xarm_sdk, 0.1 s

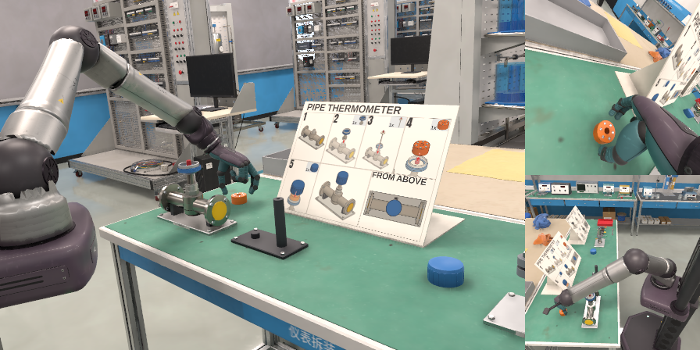R 537 386 838, 0 -1 -100, 93 -36 0, 58, tips 15 10 124, 24 83 125, 6 83 125, -10 40 66, -21 39 59. Base. Camera 190 -858 1214, 31 92 -26, 94 -34 -8
arm.set_servo_cartesian([536.9, 386.0, 838.0, -180.0, 0.4, 68.8])
arm.set_gripper_position(516)
arm.move_thumb(15.0, 10.0, 124.2)
arm.move_index(23.6, 83.3, 125.2)
arm.move_middle(6.1, 83.4, 125.0)
arm.move_ring(-9.8, 40.4, 65.7)
arm.move_little(-21.2, 39.2, 59.4)
base.move(0.0, 0.0, 0.0)

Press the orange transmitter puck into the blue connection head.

arm.set_servo_cartesian([536.0, 386.1, 824.1, -180.0, 0.3, 68.8])
arm.set_gripper_position(513)
arm.move_thumb(14.9, 10.3, 124.2)
arm.move_index(23.6, 83.9, 125.4)
arm.move_middle(6.5, 83.2, 124.9)
arm.move_ring(-9.9, 40.4, 65.8)
arm.move_little(-20.9, 39.9, 58.6)
base.move(-0.1, 0.1, 0.0)
